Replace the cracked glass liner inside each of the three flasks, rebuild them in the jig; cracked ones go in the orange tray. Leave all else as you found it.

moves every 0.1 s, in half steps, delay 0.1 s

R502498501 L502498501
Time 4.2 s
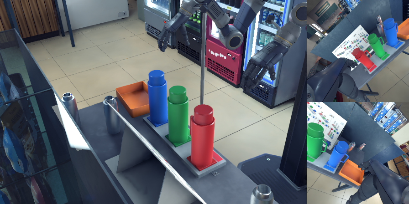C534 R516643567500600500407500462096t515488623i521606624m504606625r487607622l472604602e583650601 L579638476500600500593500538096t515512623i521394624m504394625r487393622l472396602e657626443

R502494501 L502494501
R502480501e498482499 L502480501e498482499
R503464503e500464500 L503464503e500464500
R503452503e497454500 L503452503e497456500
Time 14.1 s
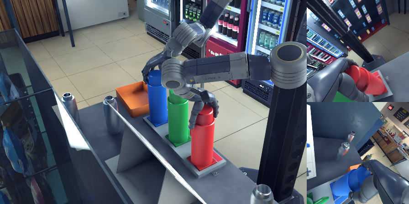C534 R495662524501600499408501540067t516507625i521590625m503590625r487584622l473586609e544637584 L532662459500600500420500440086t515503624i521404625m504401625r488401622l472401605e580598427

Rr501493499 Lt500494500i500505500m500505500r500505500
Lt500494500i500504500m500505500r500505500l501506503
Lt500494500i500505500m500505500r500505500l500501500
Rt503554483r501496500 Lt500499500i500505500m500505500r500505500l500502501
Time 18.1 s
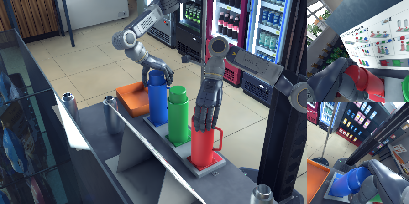C534 R495662524501600500596500529080t515501624i522596625m504596626r487589622l473590609e509596575 L532662459500600500538500593080t517499624i522403625m503405626r487413622l472408608e608637449

R504498500t500500501i499499500m500499500 Lt499500500i499501500m501500500
R506496501t500504501i499496500m500495500l499504498 L506498501i500504500m500504500
hold
Rt500502500 Lt499499501m500502500
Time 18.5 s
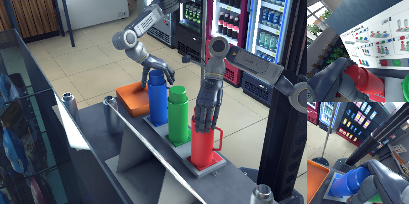C534 R495662524501600500596500529090t515494624i521599626m504600626r487598621l473594607e509596575 L533662460500600500538500593090t516505624i521401626m504401626r488403621l472402606e608638449

hold
Lt500499500
R502498501501504503500 L502498501500504500500
R502492501501518503500 L502492501500518500500e509496487
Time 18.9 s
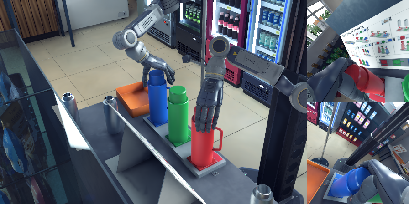C534 R495662524501600500596500529086t515496624i521597625m504597626r487598621l473595607e509596576 L533662460500600500538500593087t515505625i521403626m504402626r488403621l472402606e608638449

R502488501500540500500 L502490501500538500500e528498480
R504492502498570499500 L503494499500568500500e556500477
R504498502500594500500 L504498502500590500500
R504500502500602500500e534536584 L504498502500598500500e574486456
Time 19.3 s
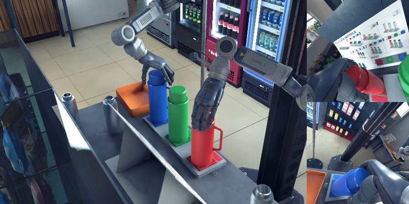C534 R495660524500600500600500498086t515496624i521597625m504597626r487598621l473595607e510598583 L533661459500600500564500577086t515504624i521403626m504402626r488403621l472402606e615637446

R504498502498604499500 L504498502500598500500
R502498501498604499500e552538587 L503498499500598500500e544450426
R503500499500602500500 L503498499502600501500
R503500499500602500500e562532572 L503500499502598501500
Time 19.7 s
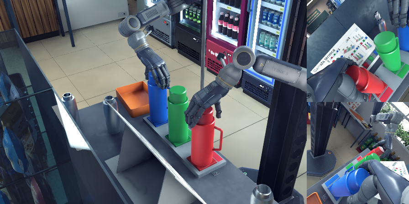C534 R495660525500600500569500427086t515496624i521597625m504597626r487598621l473595607e520606602 L533661460501600499599499512087t515504624i521403626m504402626r488403621l472402606e628631434

R503498499500602500500 L501500498502596501500
R504498502500600500500 L501498498502594501500
R504500502498596499500 L500496500502590501500
R504500500498592499500 L499496502502588501500
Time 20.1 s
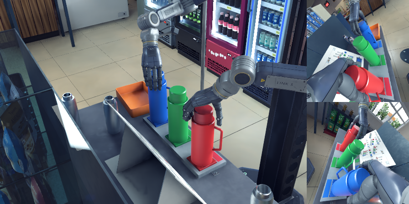C534 R495660525500600501498501400086t515496624i521597625m504597626r487598621l473595607e534613616 L533661459500600499582499443087t515504624i521403626m504402626r488403621l472402606e626616419

R503498499500590500500 L499496502500588500500
R502498501500594500500 L502498501500590500500
R502500501500600500500 L502500501500596500500
R500500500500604500500 L502498501502598501500e401462515
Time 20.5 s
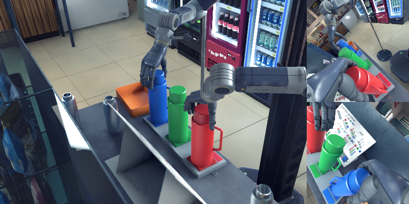C534 R496660524500600500434500425086t515496624i521597625m504597626r487598621l473595607e544623615 L533661460500600500528499404087t515504624i521403626m504402626r488403621l472402606e611610417

R501500503502604501500 L502498501500598500500
R503500504503604499500e485536405 L502500501499598502500
R503502504503604499500t500503500i500498500m500499500r500498500l499498501 L501500503500598500500t500497500i500501500m500501500r500502500l500499499
R504506502503584499500t500506500i500495500m500496500r500495500l499494502 L501502503500580500500t500494500i500504500m500504500r500505500l500501501e431468535
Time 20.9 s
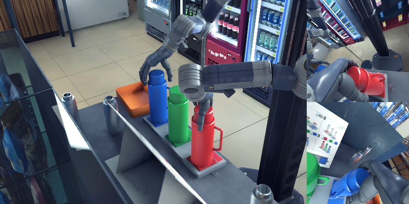C534 R495660524500600499400500494086t515496624i521597625m504597626r487598621l473595607e547635597 L533661460500600500454500411087t515504624i521403626m504402626r488403621l472402606e591602422

R505510503503556499500t500506500r500495500 L502506501500554500500t500494500i500504500m500504500r500505500l501500500
R504508502503530499500t500506500i500495500m500496500r500494500l500496501 L503506499500528500500t500494500i500504500m500504500r500505500l501505502
Rt500506500i500495500m500495500r500495500l500494500 Lt499500500i500504500m500505500r500505500l500501500
R504500502500502500500t500506500i501500500m500495500r500495500 Li500504500m500505500r500505500
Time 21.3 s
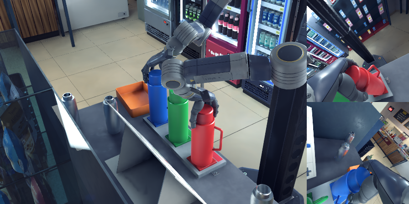C534 R495661524500600499408500540075t515502624i521592625m504593626r487592621l472588609e543636585 L533662460500600501420501440077t516499624i521407626m504406626r488408621l472403606e580598427

Rt500501500m500495500r500495500l500495500 L504498502499500502500i500504500m500505500r500505500l500505502
Rt500503500i500498500m500500499l500502500 Li500504500m500505500r500505500l500514503
Rt500512500i499491500m500497499l500505500 Li500504500m500505500r500505500
Rt501522499i499487500m500495499 Li500499500m500505500r500505500
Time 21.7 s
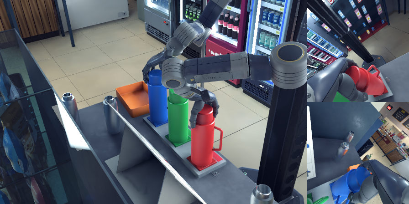C534 R495661524500600499409500541072t515504624i522593625m504590625r487586621l472583609e543636584 L533662460500600500420500440074t515500624i521411625m504412626r488414621l472410608e581598427

Rt501527498i499485501m500493500 Lt500491501i500503500m500501500r500501500l500499500
Lt501480500i500507500m500502499
Rt501526497i499483500m500491500r500498500l500498500 Lt501471499i499513500m500505499
Li499513500m500508499
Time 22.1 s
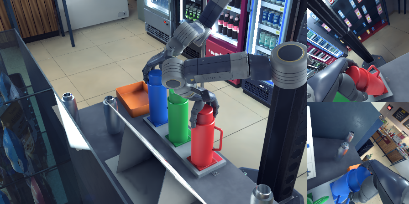C534 R495661524500600499409500540069t515507624i521592625m504591625r487586621l472588609e543636584 L533662460500600500420500440071t515498624i521412625m504413626r488417621l472415609e581598427

Li499515499m500510498r500502500l500502500
R501500503 Li499516499
Lt502475498
R501500503500492500500 Lm501509499
R502500501500472500500e505498525
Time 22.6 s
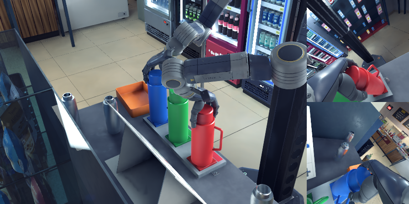C534 R495661524500600500408500540069t516507624i521591625m504590625r487584621l472586609e543636584 L533662459500600500420500440069t515497624i521412625m504413625r488418621l472417609e581598427

R502500501500448500500 L503498504500492500500
R501500503500424500500e527496567 L503500504500472500500
R503500504500410500500 L504500502500448500500
R502500501500404500500e510470586 L502500501500422500500
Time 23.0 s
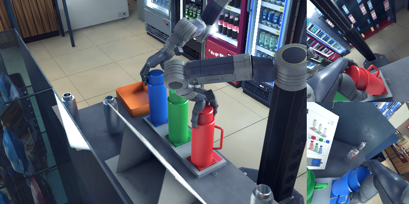C534 R495661524500600500400500495069t516506624i521591625m503590625r487584621l472586609e547636594 L533662460500600500430499429069t515497624i521412625m504413625r488418621l472417609e582599426

R503500499500402500500 L502500501500404500500e581532465
R502502501500402500500t499526497m501492499 L503500499500396500500
R503502499498402499500 L503500499500396500500e599538476
R504502500498404499500 L503500499502398501500
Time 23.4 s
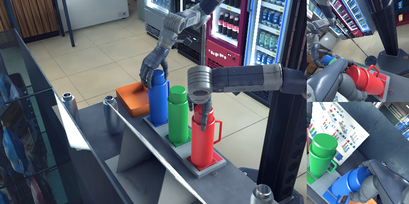C534 R495661525500600501430500429069t515507624i521591625m503590625r487584621l472586609e546627612 L533662460500600499495499400069t514497624i521412625m504413625r488418621l472417609e599606419

R502502501500406500500 L503500499500400500500e595532494
R502502501500406500500 L504500497500400500500t503474498m500509499r500503500
R503502499500408500500 L505502498500402500500
R504502497501408498500 L504502500498404499500
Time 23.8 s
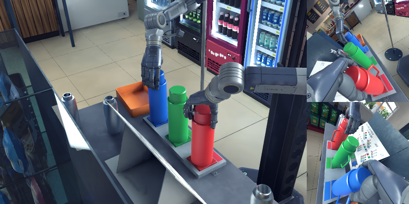C534 R495661525499600500494500400069t514507624i521591625m503590625r487584621l472586609e535611618 L533661460500600500566500425069t515496624i521412625m504413625r488419621l472417609e620613418

R504502497501408498500 L504502500498404499500
R504502497501408498500 L504504500498404499500
R505502498501406498500 L503502499498402499500
R505502498500404500500e441468417 L503502499498398499500
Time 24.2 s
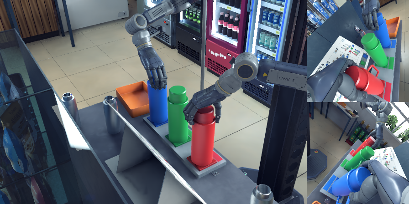C534 R495661525499600500559500419069t514507624i521591625m504590625r487584621l472586609e523607608 L533661460500600501599500488069t515496624i521412625m504413625r488419621l472417609e630623424

R505502498500402500500 L504502497498396499500
R505502498503400499500 L505502498498396499500e441546573
R508502497503400499500t502526497i499484500 L504502500499396497500
R508502497503410499500e476472419 L504502500499406497500e419510540
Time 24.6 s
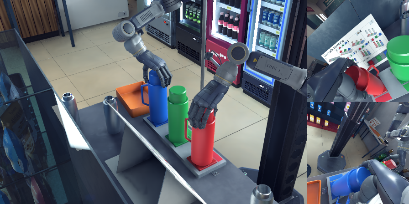C534 R495661525500600499598500480069t514506624i521591625m504590625r487584621l472586609e512600590 L532661460499600501579500562069t516496624i521412625m504413625r488419621l472417609e623636441

R507502499503426499500t502524498i499486500m501493500 L506502501496424498500t500477499i499514500r500501500
R505502498502450501500t500511500i500494500m500497500 L506502501496450498500t500490500i500506500m500504500
R507502499502474501500t499500500i501500500m500501500 L506502501499474497500t500501500i500499500m500499500r500499500
R507502499503488499500t499498500i500502500m500502500r500502500l500502500 Lt500502500i500498500m500498500r500498500l500498500
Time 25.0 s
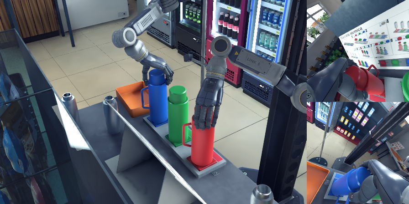C534 R495661524500600499597501526070t515505624i521591625m503590625r487584621l472586609e509595577 L532661459499600500540500592070t516497624i521411625m504413625r488419622l472417609e609637448

Rt499498500i500503500m500503500r500504500l500504500 Lt500502500i500497500m500497500r500497500l500496500
Rt499497500i500504500m500504500r500505500l501502500 Lt500503500i500497500m500496500r500496500l500495500
Rt499492500i500507500m500507500r500513500l501508497 Lt500506500i499493500m500492500r500487500l500489497
R504498500t500492500i500503500m500505500r500511500l500509496 Lt499504500i499493500r500486500l500489497
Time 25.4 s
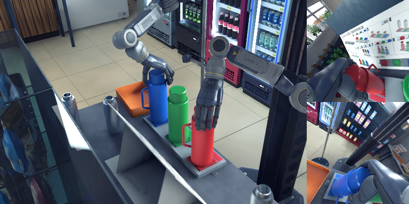C534 R495661524500600500596500529078t515501624i521595625m503594625r487588621l473589609e509595576 L533662459500600500538500592078t516500624i522407625m504409625r488415622l472412609e608637448

Rt500495500i500501500l499508497 Li500496500
R504498502t501500500l500503499
Li500501500
Li500501500
R503498499t500501500
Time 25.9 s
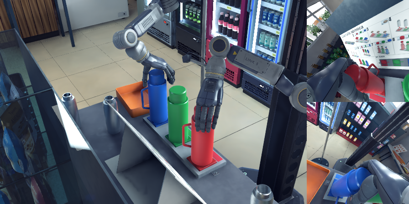C534 R495661524500600500596500529086t515496624i521597625m503598625r487598621l473598606e509595576 L533662459500600500538500592086t515504624i521403625m504403625r487403622l472402606e608637448

hold
hold
R504492502499516502500 L502494501500514500500
R504488502499536502500 L502488501500534500500
R504492502500564500500e508510547 L504492502500562500500e551500474
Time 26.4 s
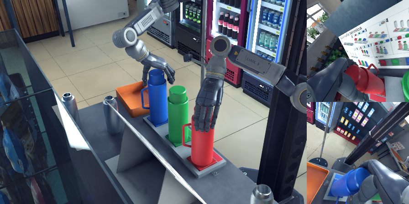C534 R495660524500600500598500521086t515496624i521597625m503598625r487598621l473598606e509595577 L533661459500600500546500589086t515504624i521403625m504403625r488403622l472402606e609637448

R504496502500590500500e517520569 L504496500500586500500e573496465
R502498501500602500500 L504498500500596500500e577486458
R502500501498604499500 L502498501499598502500
R502500501498604499500e550536588 L503498499502598501500e549454430
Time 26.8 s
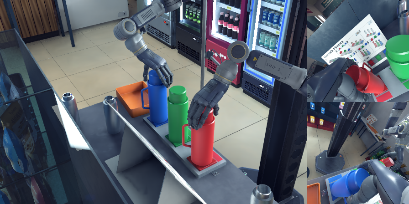C534 R495660524500600500589500454086t515496624i521597625m503598625r487598621l473598606e513600592 L533660460501600500590499543086t515504624i521403625m504403625r488403622l472402606e622636441

R502498501500602500500 L503500499502598501500
R502498501500602500500e560528577 L503500499502598501500
R503500499500602500500 L503500499500598500500
R504498500500598500500 L501496498502592501500
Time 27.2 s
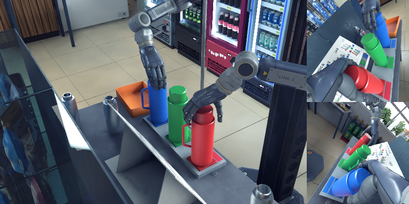C534 R495660525500600500530501405086t515496624i521597625m503598625r487598621l473598606e525607611 L533660460501600499595499470086t515504624i521403625m504403625r488403622l472402606e630624425

R504498502498592499500 L499496497502588501500
R502500501498590499500 L498496499502584501500
R503500499500588500500 L499498502502582501500
R503498499500588500500 L501498503500586500500
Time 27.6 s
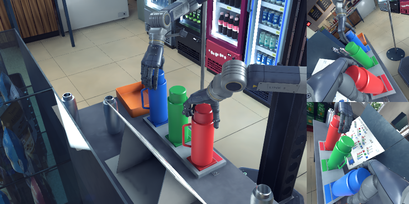C534 R496660524500600500461500408086t515496624i521597625m503598625r487598621l473598606e536612619 L533660459500600500557500418086t515504624i521403625m504403625r488403622l472402606e621613417

R502498501500596500500 L502498501500592500500
R500500500500602500500 L502498501500596500500e405464510
R500500500502604501500 L502500501500598500500
R501500503503606499500e493548402 L500500500500598500500
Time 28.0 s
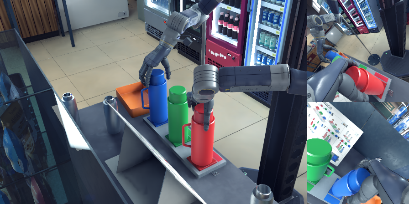C534 R496660524500600499409500458086t515496624i521597625m503598625r487598621l473598606e544626611 L533660459500600500489500401086t515504624i521403625m504403625r488403622l472402606e603606418

R501502503503606499500 L502498501500598500500
R503504504502594501500t500506500i500494500m501495500r500495500l500496502e473516408 L502500501499588502500t500495500i500506500m500505500r500505500l501503501e424466535
R505508503503568499500 L502506501499564502500
R505508503503540499500t500505500i500494500m500495500r500495500l500496502 L504506502500538500500t500495500i500505500m500505500r500505500l500502501
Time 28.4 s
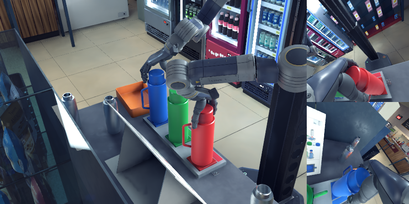C534 R495660524500600499404500529080t515499624i521594625m504595625r487596621l473596607e542634591 L533660459500600500428500430081t515501624i521406625m504405625r488405622l472404606e584599425

Rt500505500i500494500m500495500r500495500l500496502 L504504502500516500500t500495500i500505500m500505500r500505500l500505502
R504502502500504500500t500505500i500499500m500495500r500495500l500496501 L504500502t500499500i500506500m500505500r500505500l500512502
Rt500505500m500495500r500495500l500495501 Lm500505500r500505500l500502501
R504500500i500496500m500499500r500495500l500497500 Lt499500500i500499500m500505500r500505500l500505501
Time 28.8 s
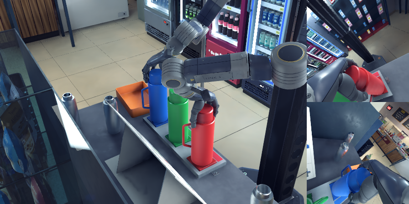C534 R495661524500600499409500541072t515504624i521591625m504591625r487589621l473588609e541634586 L533661459500600500421500439073t516499624i521411625m504411625r488411622l473413609e581598427

Rt500513500i499490501m500497500 Li500499500m500505500r500505500l500505500
R502500501501490498500t501522499i499485500m500494500 Lt500495500i500503500m500501500r500504500l500505500
R502500501500470500500t501525498i499484500m500492499 Lt500484501i500509500m500502500
R504500502500446500500t500525498i500483500m500491500r500499500l499502499e515496550 L502500501500492500500t501475500i499513500m500505500
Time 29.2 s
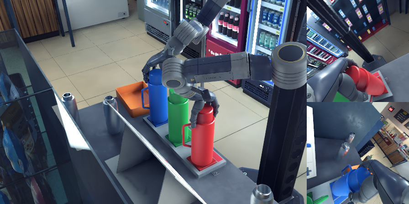C534 R495661524500600500406500535069t516506624i521591625m504591625r487585621l474583611e541634586 L533661459500600500421500439072t515499624i521411625m504413625r488417622l472417609e581598427

R504500502500422500500r500498500l499502499 L502498501500470500500t501473499i499514500m500508499
R502500501500406500500l499502498e518476588 L504498502500444500500i499515500m500509499r500502500l500501500
R504500502500402500500m501491499l499503498 L504500502500420500500i499516499r500504500e562522466
R504500502500402500500 L502500501500402500500
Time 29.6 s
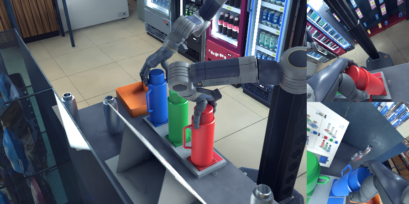C534 R495661524500600500403500475069t516507625i521591625m504590626r487584621l473583610e545632601 L533661459500600500443500418069t515496625i521412625m503412625r488417622l472416609e586600424

R504500502500402500500 L503500499500396500500m501509499
R504502502500404500500e459418562 L503500499500398500500e598538478
R502502501498408499500 L503500499500404500500
R502502501498414499500 L503500499500408500500
